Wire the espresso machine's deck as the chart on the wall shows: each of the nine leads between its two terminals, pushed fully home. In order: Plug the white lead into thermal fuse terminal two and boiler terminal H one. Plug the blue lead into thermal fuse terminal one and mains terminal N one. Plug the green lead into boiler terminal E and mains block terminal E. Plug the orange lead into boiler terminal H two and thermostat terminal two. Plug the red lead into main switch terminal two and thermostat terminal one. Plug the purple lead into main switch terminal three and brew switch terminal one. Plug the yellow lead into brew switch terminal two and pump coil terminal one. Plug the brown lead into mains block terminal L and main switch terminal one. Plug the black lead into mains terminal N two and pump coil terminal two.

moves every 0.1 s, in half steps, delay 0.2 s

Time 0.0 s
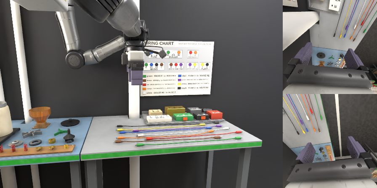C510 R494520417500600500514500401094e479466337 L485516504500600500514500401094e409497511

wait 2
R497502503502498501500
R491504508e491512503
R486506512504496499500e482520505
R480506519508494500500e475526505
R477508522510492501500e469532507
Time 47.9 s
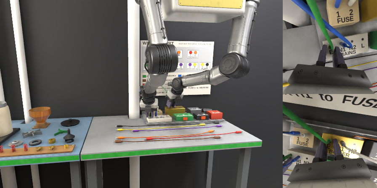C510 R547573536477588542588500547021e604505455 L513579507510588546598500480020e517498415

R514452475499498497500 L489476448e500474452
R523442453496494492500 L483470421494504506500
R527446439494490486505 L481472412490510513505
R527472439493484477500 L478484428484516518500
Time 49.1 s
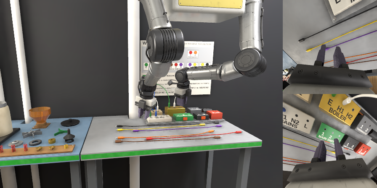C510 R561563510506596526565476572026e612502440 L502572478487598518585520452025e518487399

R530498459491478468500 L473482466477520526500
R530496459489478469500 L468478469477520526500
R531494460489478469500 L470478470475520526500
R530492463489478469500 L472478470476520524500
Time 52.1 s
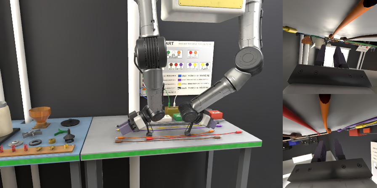C510 R590581470581547536460500592026e608501439 L475581449412547489512500401025e508494406

R498508499
hold
R500500500500500500483 L500500500500500500483
L501500498
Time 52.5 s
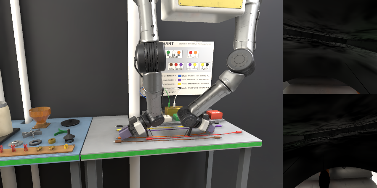C510 R590586470581547535460500592017e604502443 L475586450412547489513500401016e508496410

hold
hold
hold
hold
R503478497501504504500 L507476498503496497500
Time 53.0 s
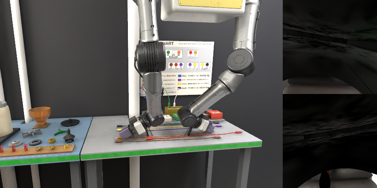C510 R590586470581547535460500592011e604502443 L475586450412547489513500401010e508496410

R504454495503508509500 L516450497507492492500
R506438487507512519500 L529434494514488483500
R507434485509518524500 L539430497519484479500
R507430485510520528500 L546428500522482477500
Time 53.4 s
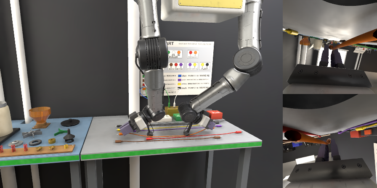C510 R591578469579552532465495594011e612500435 L478578450416553487518504402010e510491402

R505430489512522529500 L549428503524482478500
R504434495512522529500 L553432512524480478500
R503440503512522529500 L559438527524480476500
R505448518512520529500 L563450545523480474500
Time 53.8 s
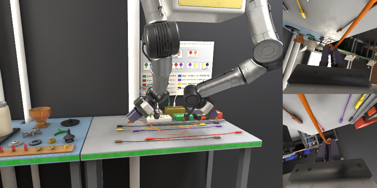C510 R592566467572564526481484597011e621495426 L487564450427567486531515406010e514484394

R508460530509520530500 L568462557522480476500
R508472547509522530500 L572476573524480476500
R511480560512522529500 L576486585524482476500e532526539
R511486571512522529500 L574490592522482476500e498544547
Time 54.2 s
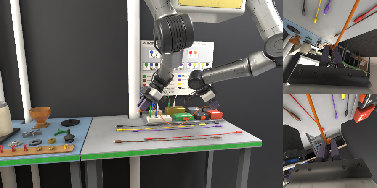C510 R593556471560577520500474597011e628490420 L500554460442581489548523415010e523479392

R512490577509520530500 L571490594520482477500e486548552
R510490583509520530500 L571490594520482477500e486548558
R510488583512520529500 L573488594522482477500e489546562
R508488582512522529500 L569486593522484477500e499540563
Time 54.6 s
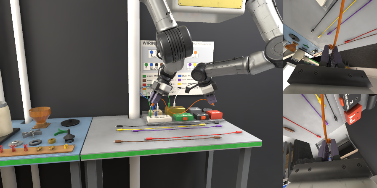C510 R595553486545587518521470593011e631491422 L516552479458591496563526427010e526487401

R508486582510520528500 L568482592520484477500e506536567
R507482584510520528500 L569480595520484477500e505534571
R507482584510520528500 L568480597519484479500e500536575
R505480583510520528500 L567478594519484479500e495534578
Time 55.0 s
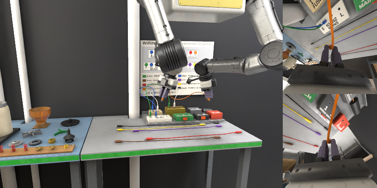C510 R597550504529594520541469586011e631495428 L531549498473596506575525439010e526495414

R507478584510518528500 L566474596519484479500e485532583
R507476584511518526500 L564474596520482477500e488526584
R508478582509518526500 L564478591522482477500e492520579
R505482579509520526500 L561494573522482476500e495514557
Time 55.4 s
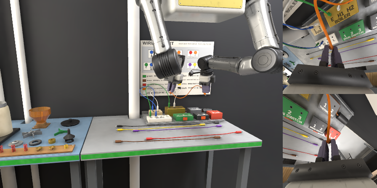C510 R598546521512596524559474576011e630500436 L545544519486598517585521452010e525503431

R505488573510520528500 L557516553522482476500e487508536
R498508552510520528500 L548546521523482474500e486502498
R494532527512520529500 L542568494525482474500e491496468
R487560496511522531500 L532584477522482477500e494496458
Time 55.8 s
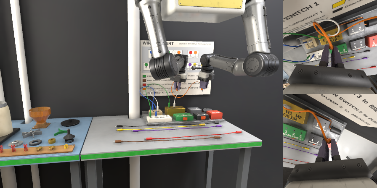C510 R599543539495595530575484564011e626504447 L559546533501594534594510469010e523506444

R483580474510520528500 L523586480519484481500e497496470
R482592469509518526500 L510580501
R484594476508514521500 L499566523506498495500
R490582499505508512500 L493538542
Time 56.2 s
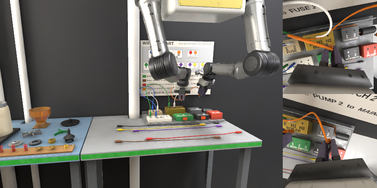C510 R597556537482591538585495552011e624503442 L564561530509589545598501480010e522505439

R493562523 L493514544
R493532542500500500500 L494500532
R495510544
R495500528
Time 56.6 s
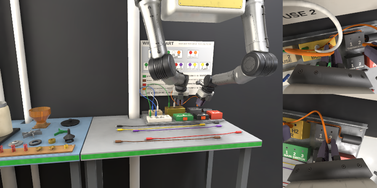C510 R594571539477588542588500548011e623503443 L563568539510588547598500480010e522506446

hold
hold
hold
hold
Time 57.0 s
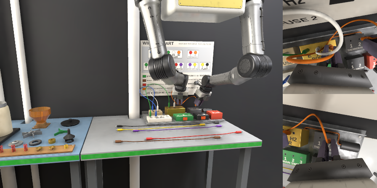C510 R594571544478588542588500548011e622505449 L563568539510588546598500480010e522506447

R501504498 L498506499
R501510498 L497512497
R501512498 L497514497
R501512498 L499514497
R501516496 L499516497
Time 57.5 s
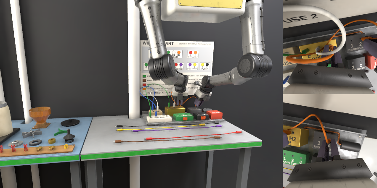C510 R594572543478588542588500548011e622505449 L563569539509588546598500480010e522506447

R502518494 L499520496
R500520492 L498522493
R501522490 L498524493
hold
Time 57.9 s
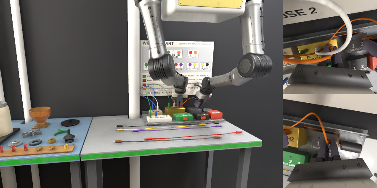C510 R594574543477587543588500548011e623505449 L563571539510587548598500480010e522506447

R502512492
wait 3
R501508496 L497508495
R501504498496502499510 L499504497496500501510
R501502498 L499502497
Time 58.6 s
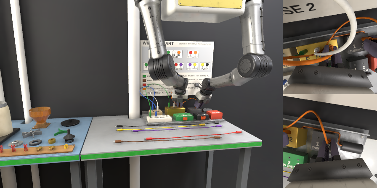C510 R594575543477587543588500548011e623505449 L563572539510587548598500480010e522506448

hold
L500502500
hold
hold
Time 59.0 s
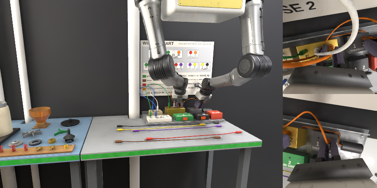C510 R594575543477588542588500547014e622505449 L563572538510588547598500479020e522507448

R500496500 L499496497
R505474489 L498474487
R513452473499498497500 L494452471497500501500
R522440450496494492500 L487442448494504506500
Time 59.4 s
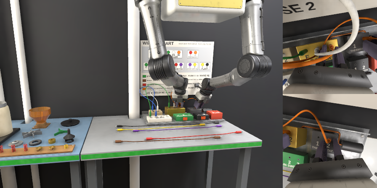C510 R594575543478588542588500547021e622505449 L563572539510588547598500480020e522507448

R523444438492490485505 L480446431488508511505
R521470433488486477500e509480452 L473472425482514517500
R516500436486482472500e501484465 L470502428478516523500
R515512438486480471500 L467516431478518524500
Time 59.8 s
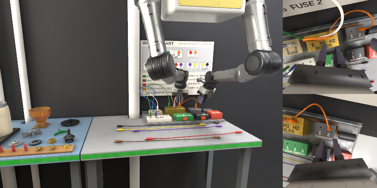C510 R598564534481590539586496551021e626502440 L560561529507590542597503477020e520505438

R517512438485480468500 L466516429476520524500
R521508440485480468500 L464512428475520526500
R520506443485480468500 L461510429475520526500
R522502444484480470500 L463506432476518524500
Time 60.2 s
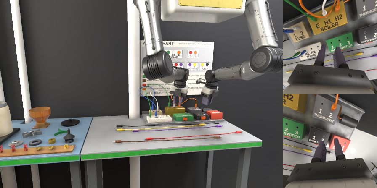C510 R602565519499597526575484564026e627498432 L553563512495597525591515461025e514504430

R522500444484480470500 L460504433475518526500
R522496444485480468500 L460500435475518526500
R522494448487480469500 L457498436475518526500e471496485
R522492450484480470500 L456494438476520524500
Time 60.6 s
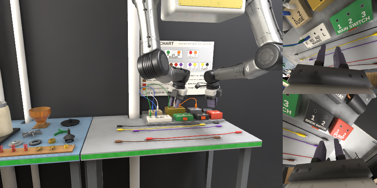C510 R606565509515597517562477575026e629496428 L545564499481598512582522448025e511503426

R523490453484480470500 L456492440476520524500
R523488453485480468500 L458490441476518524500
R523488453485480468500 L458490441475518526500
R523492455485480468500 L457494443475518526500
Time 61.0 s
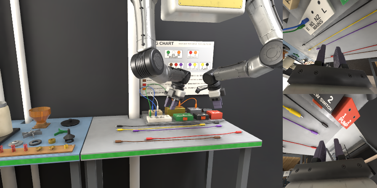C510 R611564498534593511544474586026e631493425 L536563486465594499569525432025e505502423

R522496457487480469500 L457500445475520526500e488492477
R523504455485480468500 L457506443476520524500e506486466
R521510454484480470500 L460510441476518524500e521480460
R520518456484480470500 L461518444477518526500e526480462
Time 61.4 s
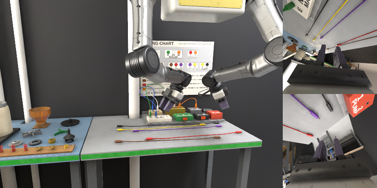C510 R615562489554584508525475594026e633491422 L527561474448584489555523420025e501501419

R520524456487480469500 L462524446477518526500e529482467
R520530456487480469500 L463530444476520524500e532484472
R518536455484480470500 L463534444476520524500e531486480
R515538459484482470500 L466536448476518524500e526494491
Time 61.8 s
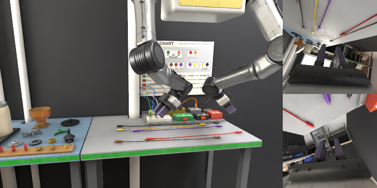C510 R620566478572569510503483599026e634491422 L518566460430569483537516409025e507496410

R513538460486482471500 L469536453478518524500e523498499
R508532467487484473500 L475530461481516521500e515502505
R506524475489486480500 L480522469484512516500e506504508
R500514487495492490500 L490512484491508508500
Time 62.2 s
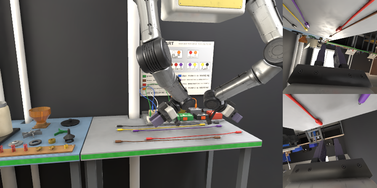C510 R623573470583555513488494599026e631493425 L511572451418554483524506403025e511495409

hold
hold
hold
hold
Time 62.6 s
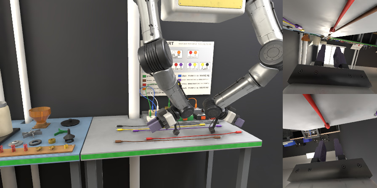C510 R624576467587547516482499598026e629495427 L509575447413547485517500402025e512496410

R504524501500502500491 L499522502500500500491
R505548504 L499544504
R502550507500502500500 L498548508
R499536504 L498536506
